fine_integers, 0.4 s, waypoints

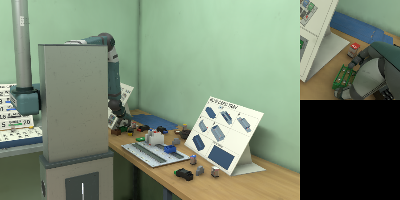R 422 -464 27, 44 4 -90, 7 -100 0, 33, tips 16 13 125, 15 80 125, 6 43 74. Base. Camera -1226 362 556, 84 -52 -19, -52 -85 2
42242,-46363,2651,-30379,-1119,-7098,3336,1555,1333,12469,1550,8028,12532,598,4309,7388,0,0,0

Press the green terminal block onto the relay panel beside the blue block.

42217,-46419,2392,-30365,-1137,-7141,3493,1505,1400,12447,1492,7938,12511,599,4317,7447,4,0,2
